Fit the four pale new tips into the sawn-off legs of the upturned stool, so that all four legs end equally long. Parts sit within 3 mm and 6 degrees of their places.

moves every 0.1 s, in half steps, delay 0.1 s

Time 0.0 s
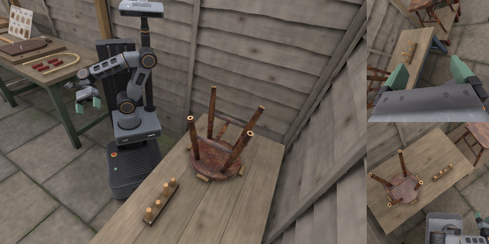C541 R394656439524550417410543500094e461610505

hold
R500496500
R500484500e500484500
R500470500e500466500
R500458500e500458500
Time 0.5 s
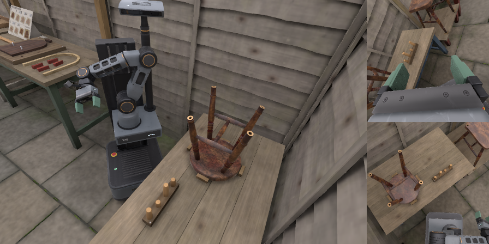C541 R394653439523550417410543500094e461609505

R500450500e502460501
R500448500e502460501
R500456500e500460500
R500462500e500460500
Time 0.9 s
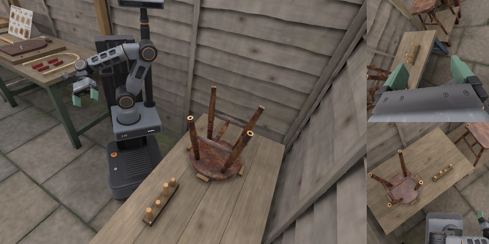C541 R394642439523550417410543500094e462597505

R500462500e500460500
R500460500e500458500
R500458500e500458500
R500460500e500458500
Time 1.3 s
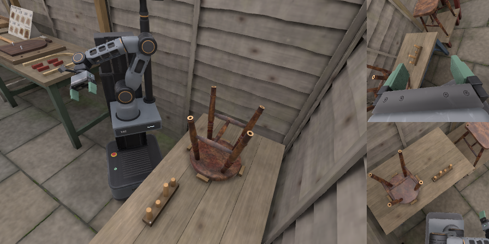C541 R394633439523550417410543500094e462588505

R500466500e498458499
R500478500e496462498
hold
hold
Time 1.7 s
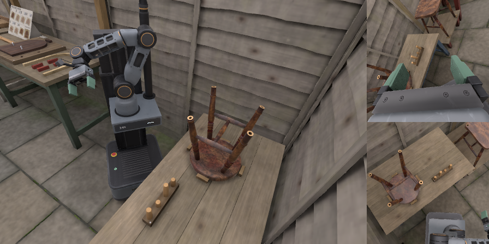C541 R394628439524550417410543500094e461582505

hold
hold
hold
B500500501
B503500508
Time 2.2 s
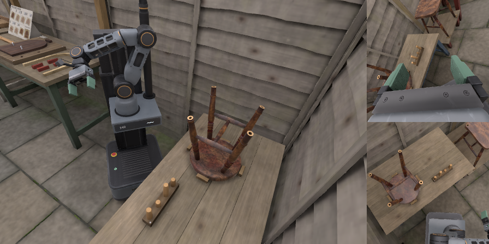C541 R394628439524550417410543500094e461581505

B509500520
B515500535
R502500496 B520501547
B524501557
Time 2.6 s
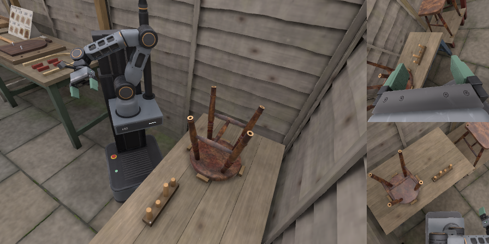C541 R401628433530550418410543494094e463581504

B527502564
B530502570
B531502573
B532502573
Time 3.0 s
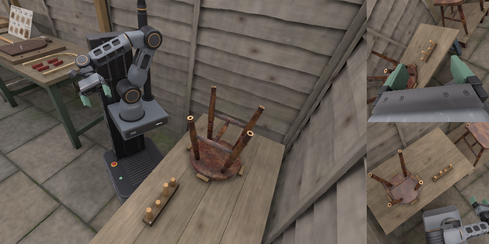C541 R422628419545550426413543476094e468581502

B531502572
B529502567
B526502561
B522502552
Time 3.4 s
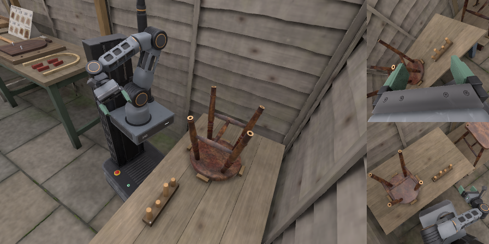C541 R447628409560550438420543458094e474581500

B518501541
B513501528
B507501515
R497498501
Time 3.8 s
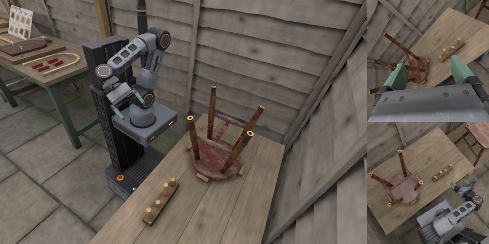C541 R461628406567550445426543449094e478581499

hold
hold
hold
R494514483500500500460 B500500500
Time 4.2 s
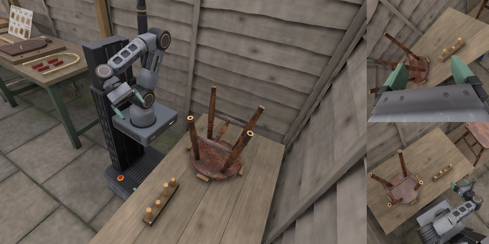C541 R461628406567550445426543449094e478581499

R487530462499498502460
R478546442498494504460
R475556429500488506460
R473564422498482510500
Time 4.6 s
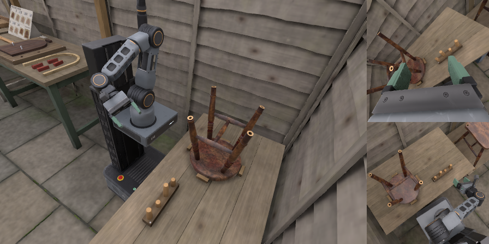C541 R458635397568551447427541446079e470576491

R471568421497478514500
R473568422496476516500
R475570423495476517500
R479574424495480517500
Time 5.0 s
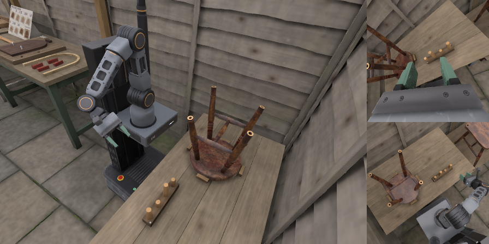C541 R452650380571557458434533433053e453572465

R483576426495482517500
R492582430493484517500
R503584439493488517500
R522582462493492517500
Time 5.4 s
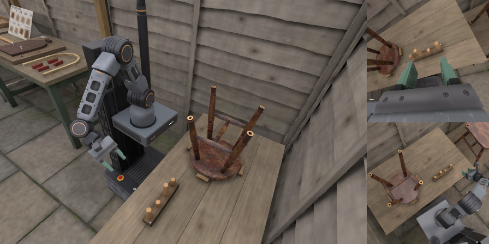C541 R450668365569564465440522423053e443578442

R544576488494494515500
R565562516496498516500
R578548536496500516500
R584534549493502517500
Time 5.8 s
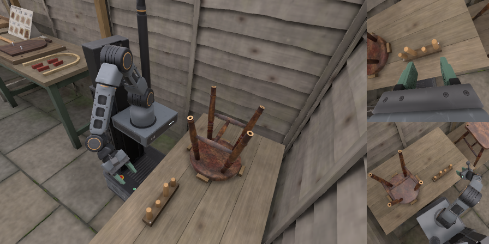C541 R461684364562571466441513420053e444582433

R587530553496504516500
R585528550497504514500
R584532543497504512500
R578540525499504508500
